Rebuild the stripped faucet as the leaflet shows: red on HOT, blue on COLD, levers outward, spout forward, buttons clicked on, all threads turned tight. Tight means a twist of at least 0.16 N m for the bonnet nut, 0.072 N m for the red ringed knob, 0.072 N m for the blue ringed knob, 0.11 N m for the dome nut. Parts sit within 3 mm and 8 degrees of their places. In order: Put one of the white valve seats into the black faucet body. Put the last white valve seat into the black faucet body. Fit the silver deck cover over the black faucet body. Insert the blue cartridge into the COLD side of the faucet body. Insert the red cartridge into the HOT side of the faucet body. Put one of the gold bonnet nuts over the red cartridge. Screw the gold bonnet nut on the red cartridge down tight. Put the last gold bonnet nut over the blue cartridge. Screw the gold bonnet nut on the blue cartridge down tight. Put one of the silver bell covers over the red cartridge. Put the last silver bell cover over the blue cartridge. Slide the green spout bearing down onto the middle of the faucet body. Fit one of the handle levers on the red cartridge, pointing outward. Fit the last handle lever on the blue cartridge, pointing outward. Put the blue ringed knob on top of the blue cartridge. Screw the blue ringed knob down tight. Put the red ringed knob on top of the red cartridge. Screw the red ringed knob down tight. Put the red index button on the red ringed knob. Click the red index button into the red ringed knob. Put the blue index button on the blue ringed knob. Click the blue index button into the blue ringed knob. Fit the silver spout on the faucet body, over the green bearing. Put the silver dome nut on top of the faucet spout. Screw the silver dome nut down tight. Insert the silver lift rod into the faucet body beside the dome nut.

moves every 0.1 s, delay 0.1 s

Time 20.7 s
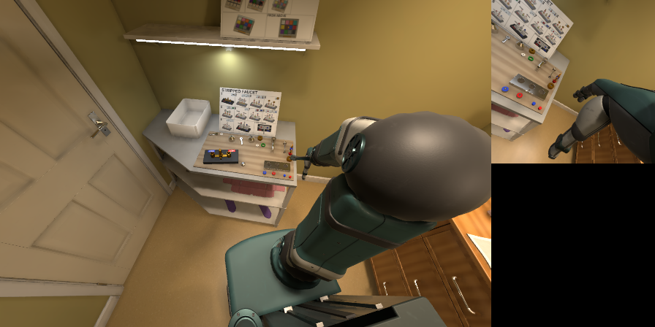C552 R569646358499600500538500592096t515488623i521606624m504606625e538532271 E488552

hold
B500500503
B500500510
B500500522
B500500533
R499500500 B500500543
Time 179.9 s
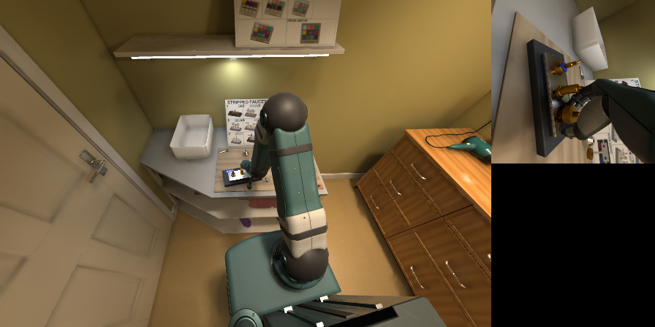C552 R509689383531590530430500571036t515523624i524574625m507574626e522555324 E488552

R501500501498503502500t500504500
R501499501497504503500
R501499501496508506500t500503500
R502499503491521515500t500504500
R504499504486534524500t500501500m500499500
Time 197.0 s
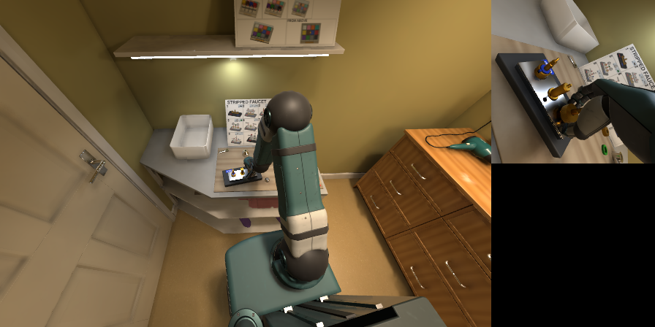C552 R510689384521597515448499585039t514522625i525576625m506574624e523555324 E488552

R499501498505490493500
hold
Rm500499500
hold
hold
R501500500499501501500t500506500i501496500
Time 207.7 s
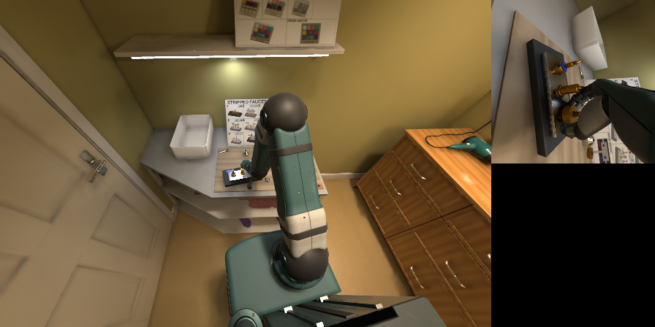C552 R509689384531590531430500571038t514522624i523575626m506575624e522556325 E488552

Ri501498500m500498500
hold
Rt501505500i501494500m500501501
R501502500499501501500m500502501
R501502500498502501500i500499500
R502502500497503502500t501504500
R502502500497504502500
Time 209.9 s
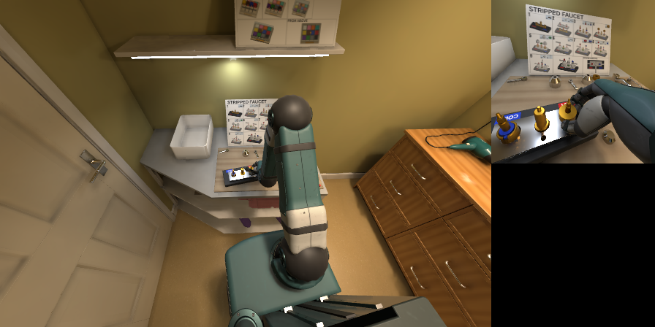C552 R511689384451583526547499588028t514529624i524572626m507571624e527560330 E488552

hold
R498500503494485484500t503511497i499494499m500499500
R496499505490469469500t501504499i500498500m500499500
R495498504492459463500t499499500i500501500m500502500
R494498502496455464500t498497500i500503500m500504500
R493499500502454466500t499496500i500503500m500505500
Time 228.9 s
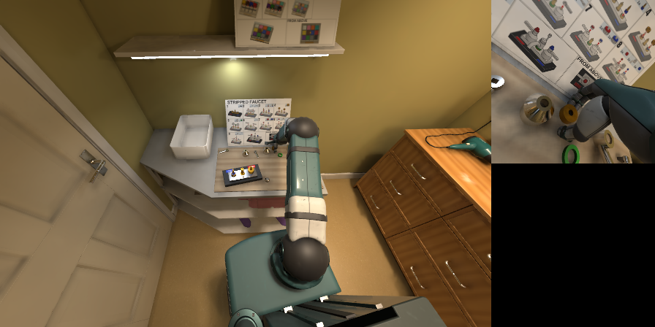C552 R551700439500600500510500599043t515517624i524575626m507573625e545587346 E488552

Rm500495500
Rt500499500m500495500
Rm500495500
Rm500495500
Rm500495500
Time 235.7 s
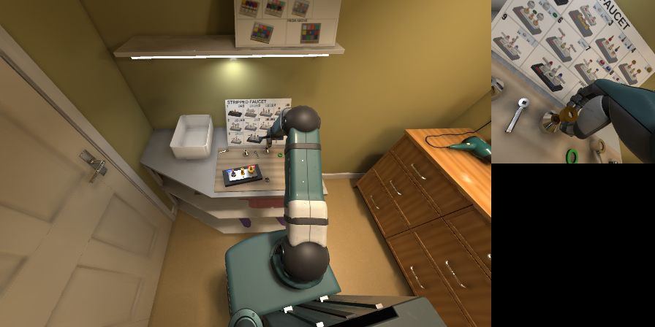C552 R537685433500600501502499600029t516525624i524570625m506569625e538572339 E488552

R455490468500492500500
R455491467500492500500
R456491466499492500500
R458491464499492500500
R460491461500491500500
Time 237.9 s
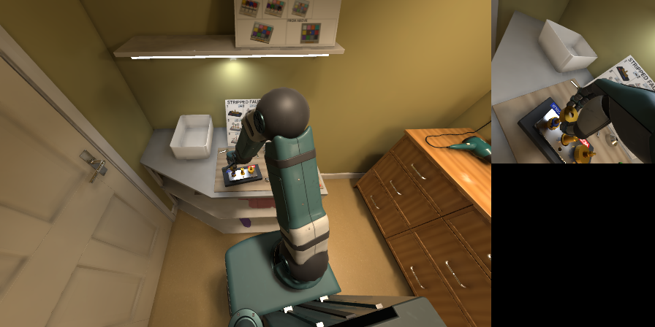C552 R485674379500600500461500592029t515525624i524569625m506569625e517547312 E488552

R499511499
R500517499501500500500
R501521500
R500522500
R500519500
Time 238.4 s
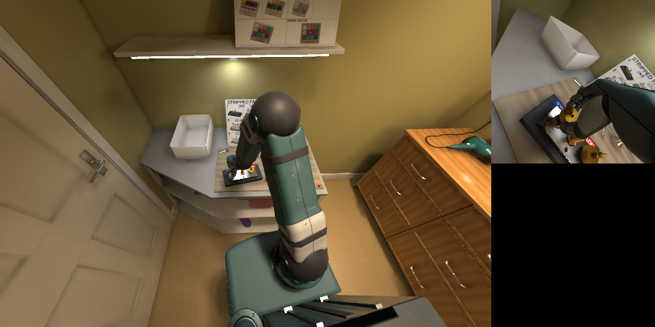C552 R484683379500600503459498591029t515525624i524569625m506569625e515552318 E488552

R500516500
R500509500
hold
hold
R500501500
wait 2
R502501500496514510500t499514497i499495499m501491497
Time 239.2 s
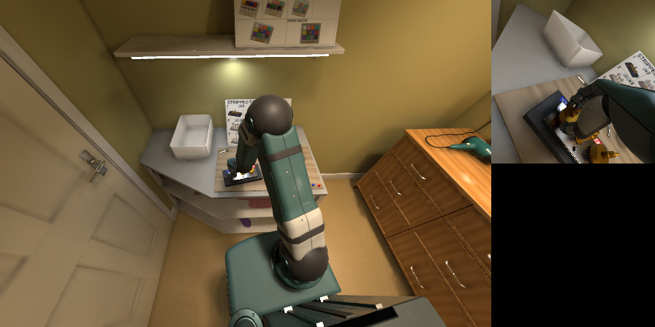C552 R484688379500600503459497591029t515525624i524569625m506569625e513555321 E488552

R504501501492529520500
R506501500493535526500t501515497
R506502498497535529500
R506504497502533531500
R506504496504529531500
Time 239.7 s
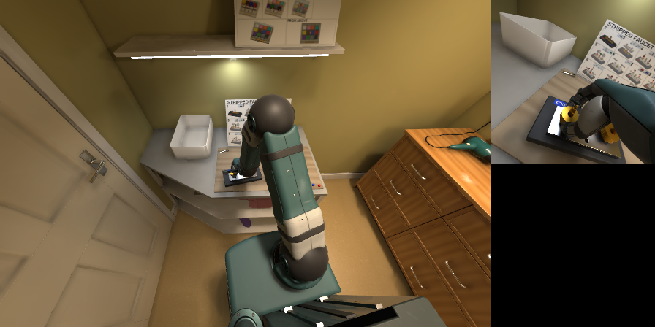C552 R485687379462592505510498600029t513525624i524568625m507569625e515557324 E488552

R504503497503518521500
hold
hold
hold
R497500501497485482500t501508498i499497499m499495498
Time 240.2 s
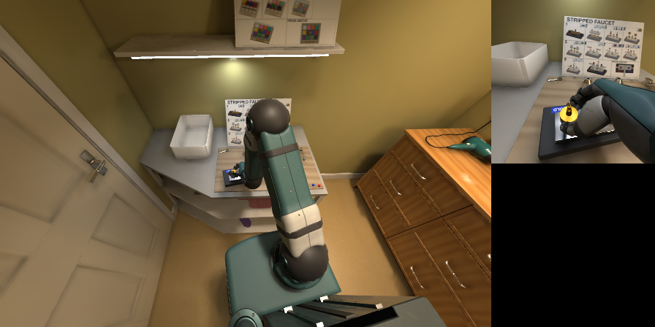C552 R485688379443580519531499595029t514525624i524569625m507569625e514561327 E488552

R494498503495469465500t499500500i500501500m500499500
R493497502498459460500t499498500i500502500m500502500
R493498501504455463500t498496500i500504500m501504500
R494499499510453466500t499496500i500504500m500504500
R494499497515453469500
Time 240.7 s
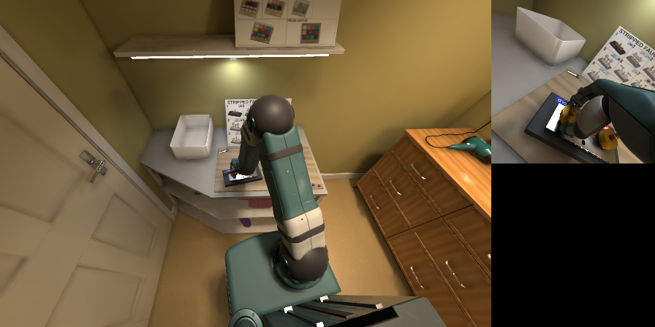C552 R485688379488599499477498597034t514523625i524572625m507571625e514555321 E488552

R495500495521454471500t500497500i500501500
R496502493526455473500t501499500
R499504492533459475500
R499505493537466479500m499500500
R500503495525480488500
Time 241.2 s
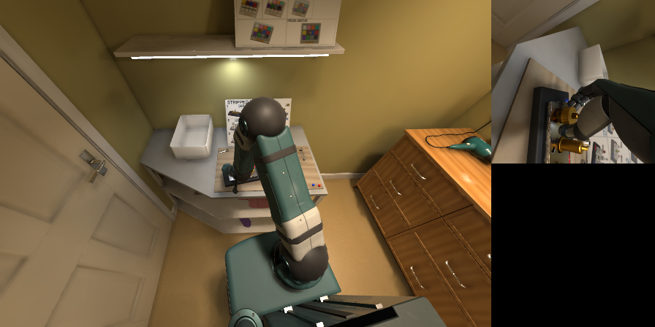C552 R484688378524581554409499543040t515519625i524574625m507574625e508560323 E488552

R500501498510493495500
hold
hold
hold
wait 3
R500500501
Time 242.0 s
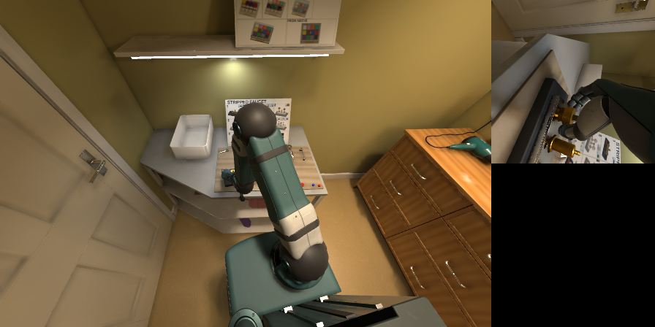C552 R484688378523569569405500532040t515519625i524574625m506574625e506562324 E488552

hold
hold
hold
R500500500499501501500t500506500i500496500m500495500
R500500500498502501500
R500499500497502501500t500505500i500496500m500495500
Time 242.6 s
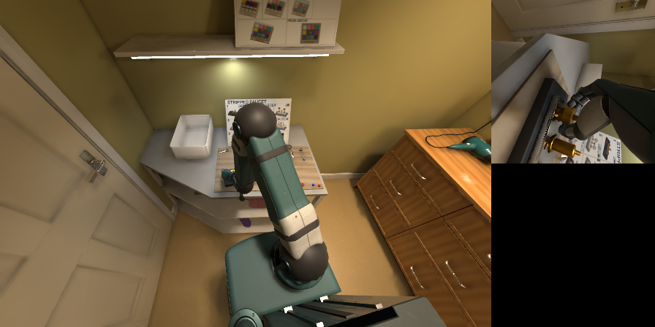C552 R484688378523570568405500532035t515522625i524572625m506571625e506562324 E488552

R500499500497502501500t500500499i500496501m500498500
R500499501495503502500m500501500
R500499502491506504500t500504499i500501500m500498499
R501498504480517510500t501511499i500498499m500495499
R501497506471529517500t502517497i499495498m500492498
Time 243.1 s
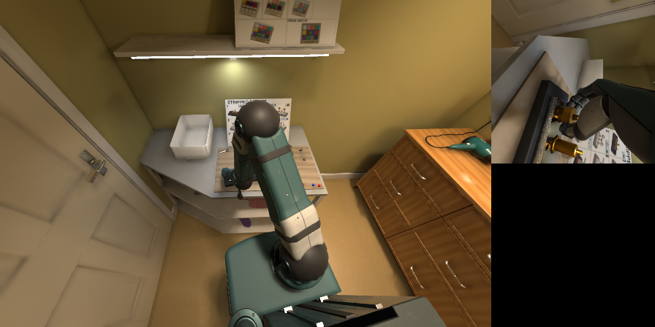C552 R484688378524579557409499540032t514523624i524570626m506570625e508559323 E488552

R502496507470537522500t502517496i499493498
R502497506474541524500i499492498m500491497
R503498505479544527500
R505499503485545529500t503516496
R506500501490544531500
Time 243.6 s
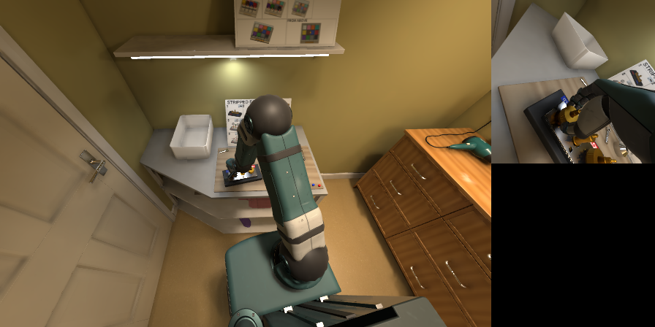C552 R484688379496600500466499594028t514525624i524569625m507568625e514555321 E488552

R506501500495543534500
R506503498500541537500
R506503497504535537500
R504502497504522525500
hold
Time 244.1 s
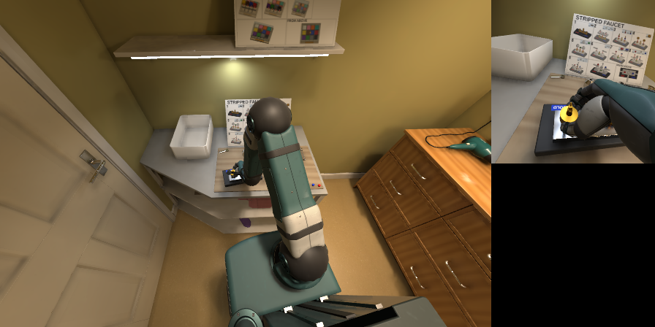C552 R485688379444581517530500596029t514525624i524568625m507568625e514560327 E488552

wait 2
Rt502509498i500497499m500497499
Rt499500500i500499500m500499500
Rt500498500i500502500m500502500
Rt500496500i500504500m500504500
Rt500496500i500505500m500504500
Ri500503500m500503500
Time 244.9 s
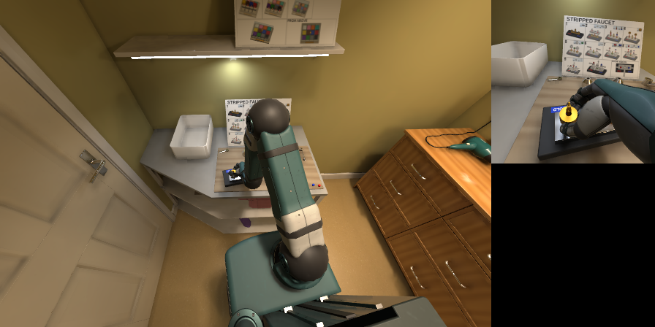C552 R485688379443580519531500595035t513522624i524572625m507571625e514561327 E488552

Rt501498500
Rm500501500
hold
Rt501500500
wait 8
R496499502498485482500
R494498503496469466500
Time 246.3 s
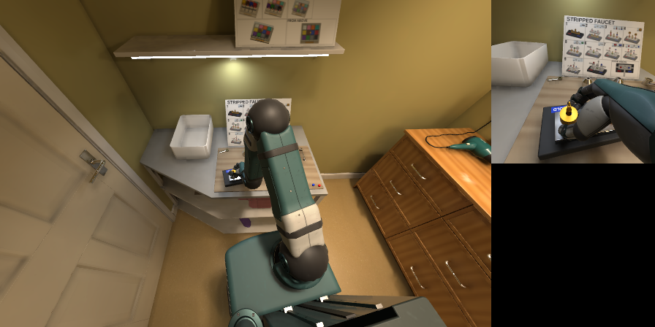C552 R485688379450585514523498597040t515519624i524574625m507574625e514560326 E488552

R493496503498459460500
R494497501503455462500
R494499499509453465500
R494500497515453469500
R495501495521454471500
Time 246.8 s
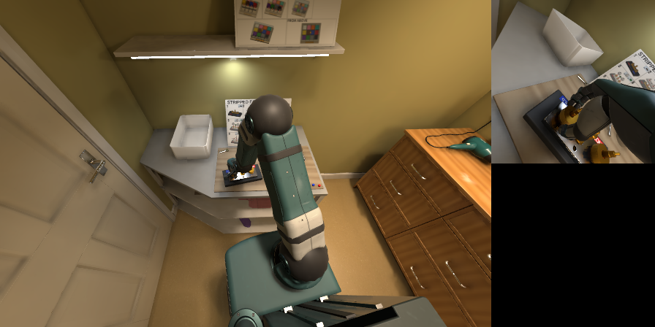C552 R484688379510599509445498583040t515519624i524574625m507574625e513555320 E488552

R497502493527456473500
R499504493534460476500
R499505492537466479500
R500503494525480487500
R500501498510493495500
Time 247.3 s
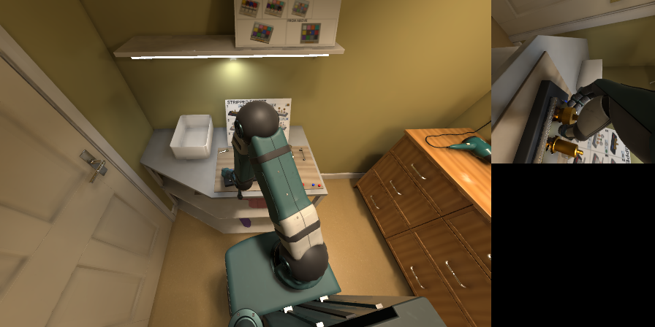C552 R484688378523570567406499533040t515519624i524574625m507574625e507561324 E488552

hold
R500500500500500500500
Rt500505500i500495500m500496500
R500500500498501500500
R500500500497501501500t500505500m500496500
R500499501497502501500t501500500i500495500m500496500
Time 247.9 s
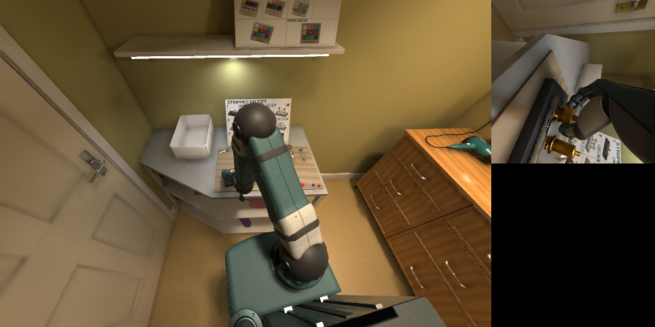C552 R484688378523570567405500532033t515522625i524570625m507570625e506561324 E488552

R500499501497502501500m500499500
R500499501495503502500t500503499i499500500
R501499501492506504500t500511498i499498499m500498499
R501498504481517510500t501516496i499495498m499495498
R500497507471529517500t501516496i499492498m499493498
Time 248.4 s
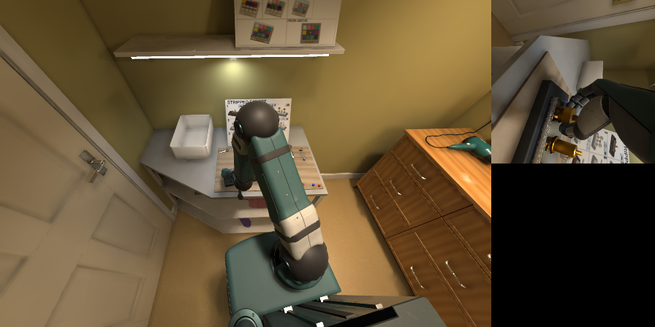C552 R484688378524576560407499538031t515524624i524569625m507570625e508559323 E488552

R501496507469537522500m499492498
R502497507473542525500
R504498505479544527500
R506499504485545529500
R506500502490544531500
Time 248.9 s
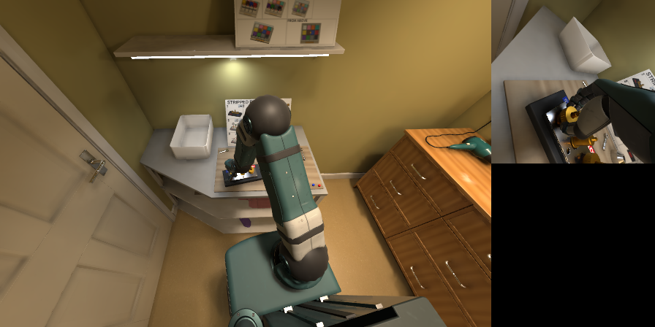C552 R484688379506600505450499587028t515525624i524568625m506569625e513555320 E488552

R507501500494543534500
R507503498500541537500
R507503497504535537500
R505502497503522525500
hold
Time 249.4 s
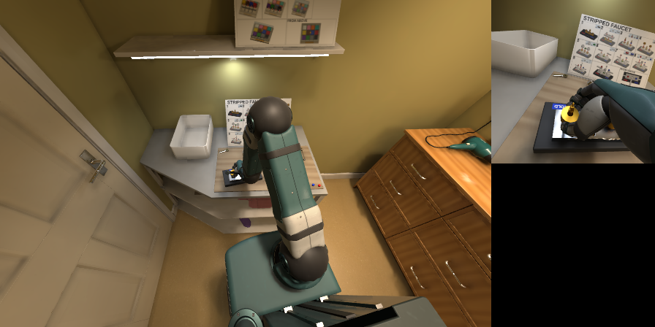C552 R485688379446582516528499596028t514525624i524568625m506569625e514561327 E488552

hold
R500500499501500500500
hold
R500500500500500500500
hold
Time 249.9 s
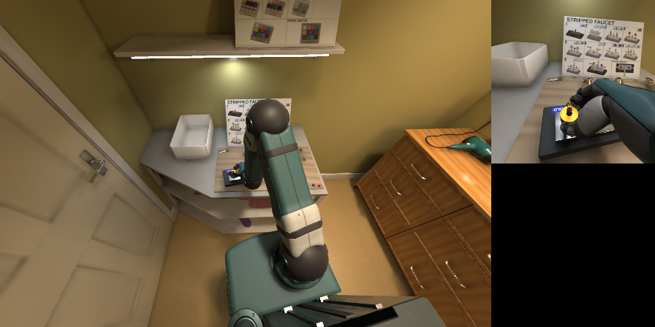C552 R485688379443580519531499595029t514525624i524568625m506569625e514561327 E488552

hold
R497499501497485482500t501507499i499496499m500497499
R494498503495469465500t500501500i500501500m500499500
R493497502498459460500t499498500i500502500m500502500
R493498501504455463500t499496500i500504500m500504500
R493499499510453466500m500504500
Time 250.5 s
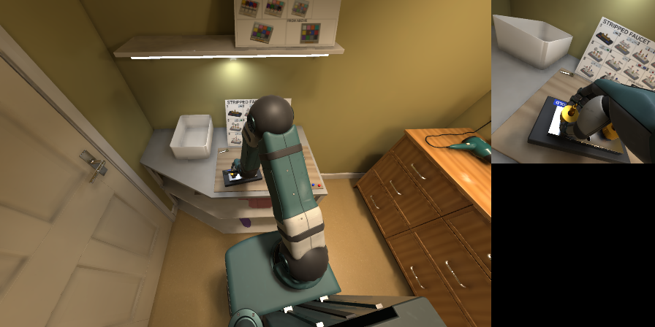C552 R485688379481598499485498599032t515523624i524570625m505570625e514555321 E488552

R494499497515453469500m500502500
R495500495521454471500t500498500i500502500m500501500
R496502494526456473500m501501500
R499504493533460476500
R499505492537466479500
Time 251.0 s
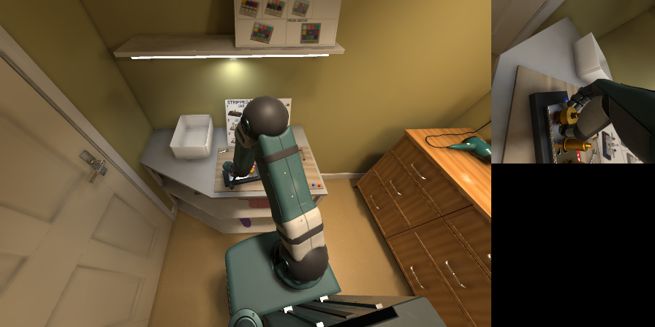C552 R484688379524589539416498555039t515520624i524574625m506574625e509557321 E488552

R500504494526479487500
hold
hold
hold
hold
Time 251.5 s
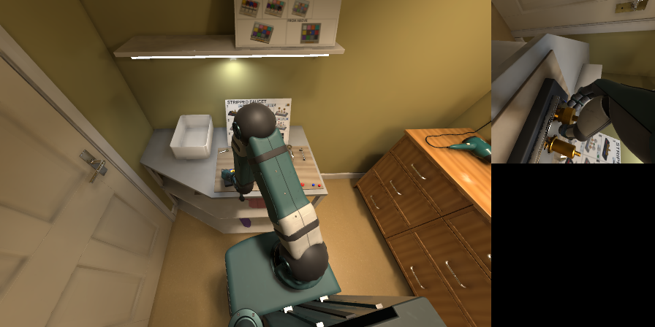C552 R484688378523569569405500532039t515520624i524574625m506574625e506562324 E488552

R500500500500500500500
R500500500499500500500t501505500i500495500m500496500
R500499500498501501500
R500499501497502501500i500495500m500496500
R500499501497502501500t500499500i500495500m500496500
R500499501496502501500i500497500m500496500
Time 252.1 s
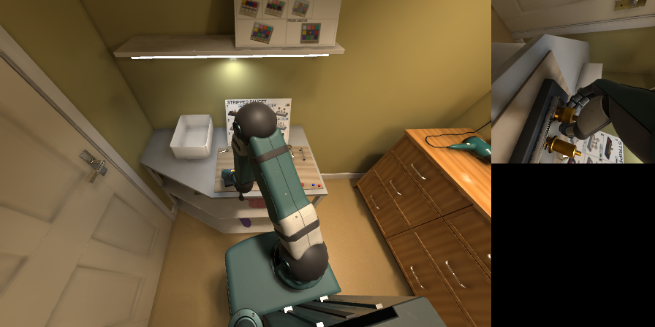C552 R484688378523572566406500534032t515522624i524569626m506570625e507561324 E488552

R500499501495504502500t500502500i500499500m500499500
R501499503487511507500t500510498i499497499m500498499
R501497505475523514500t501515497i499493498m500495498
R501496507469534520500t501515497i499492498m500493498
R502496507471540523500t502515497i499491498m499492498
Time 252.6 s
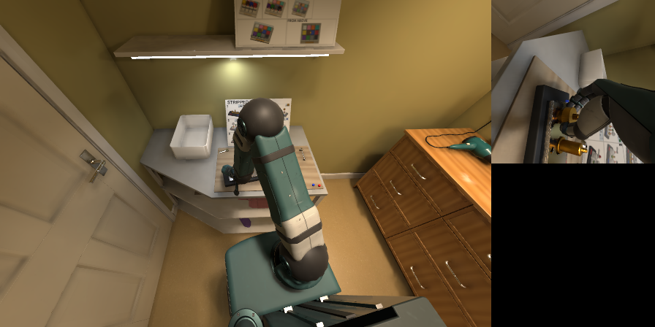C552 R484688379522592532421498561029t515525624i524568625m507569625e511556321 E488552

R503498505476543526500
R505499504482544528500
R506500502488545530500
R506501500492544532500
R506502499497542535500
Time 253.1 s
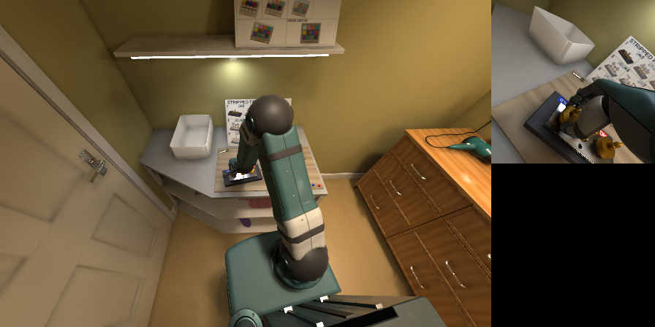C552 R484688379484599499481498598028t514525624i524567625m506568625e514555321 E488552

R507503497502539539500
R506503496504529532500
R503502497503514517500
hold
hold
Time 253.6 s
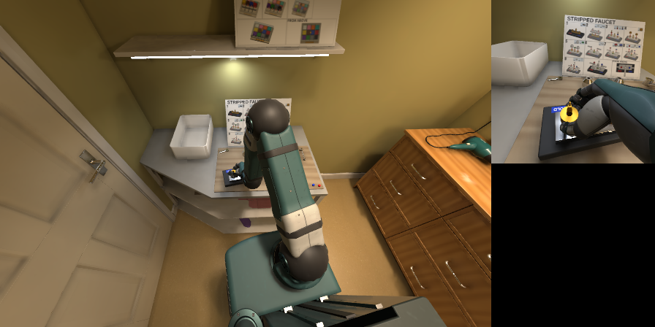C552 R485688379443580519531500595028t514525624i525567626m505568625e514561327 E488552

R497499501497485482500t502511497i498493498m500495498
R494498503495469465500t501504499i499498499m500498499
R493497502499459460500t499499500i500501500m500501500
R493498500504455463500t498497500i501503500m500503500
R493499499509453466500t498495500i500505500m500505500
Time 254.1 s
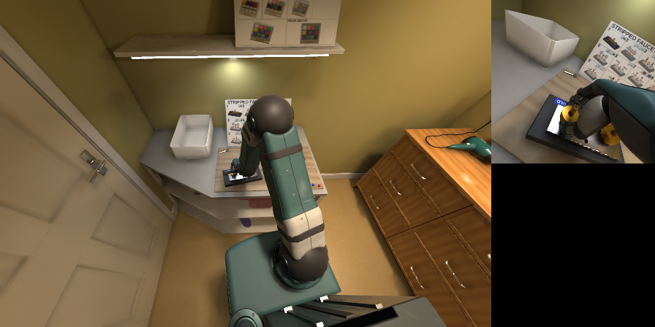C552 R485688379481598499485498599031t516524624i524569626m505569625e515556322 E488552

R494499497515452469500t499495500i500507500m501506500
R495500495521454472500t500497500i499505500m501503501
R496502493527456473500i499502500
R498504493533460476500t501500500i499499500
R499505493536466479500i500499500
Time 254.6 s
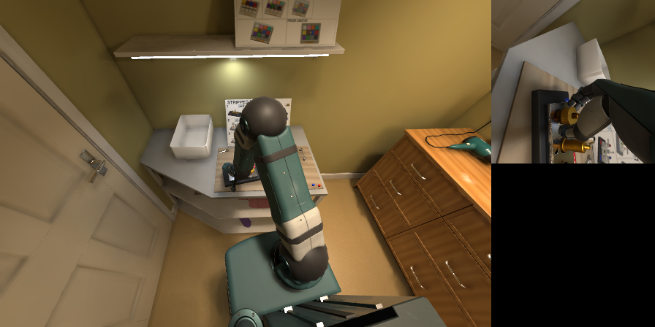C552 R484688379523589539416498555041t515519624i524576626m506574626e511556320 E488552

R500503495526479487500
hold
hold
R501500499500500500500
hold
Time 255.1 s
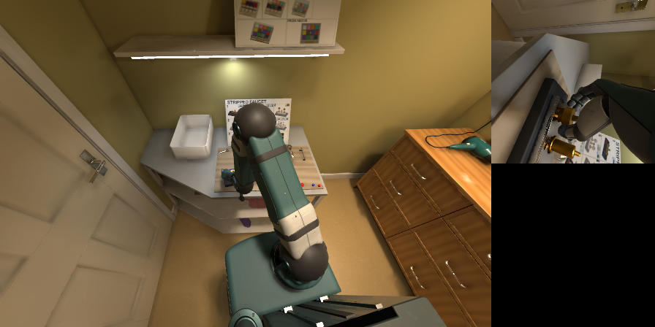C552 R484688378523569569405500532041t515519624i524575626m506574626e506562324 E488552

R500500500t500505500i500494500m500494500
R500500501498501501500
R500500501497502501500i500494500m500494500
R500499501497502501500t500499500i500494500m500494500
R500499500497502501500t499500500i500499500m500499500
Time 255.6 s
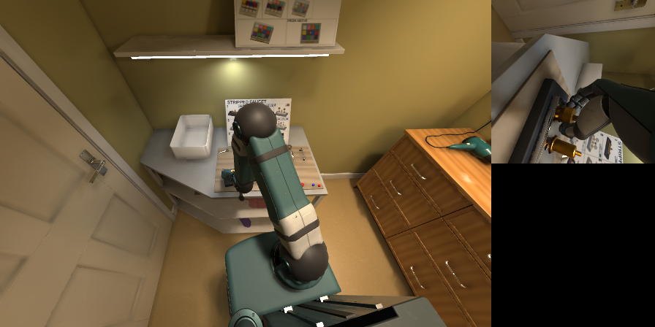C552 R484688378523571567406500533032t515522624i524569626m506569626e506561324 E488552

R500499501495503502500t500507499i499497499m500497498
R501499501491506504500t501514497i499495498m500495497
R501498504481517510500t502517496i499492498m500492497
R501497506471529517500t502515496
R502496507470537522500i499492498m499491497
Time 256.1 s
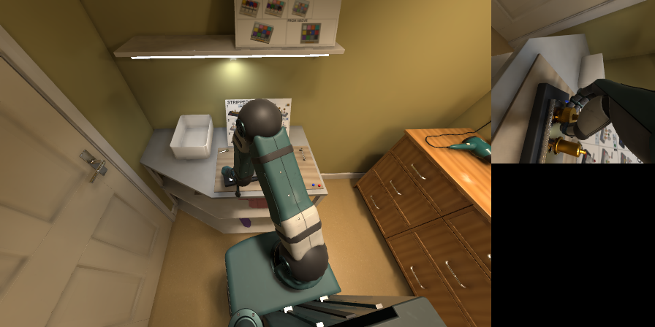C552 R484688379523589538417498555029t515525624i524567625m507568625e510556321 E488552

R502497506474541524500t502514497
R504498505479544527500
R505500503484545529500
R506501501490544531500
R507502499494543534500
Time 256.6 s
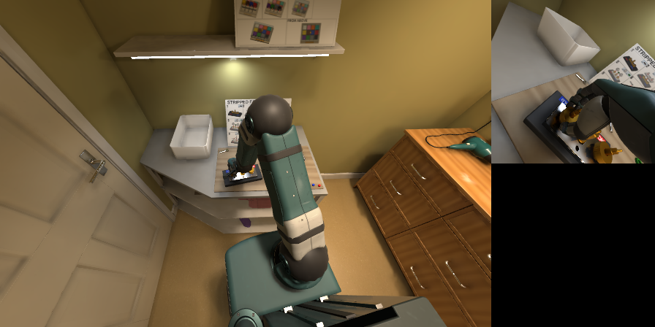C552 R484688379490600499473499596028t515525624i524566625m506568625e513555321 E488552

R507503497500541537500
R507503496504535537500
R505502496504522525500
hold
hold
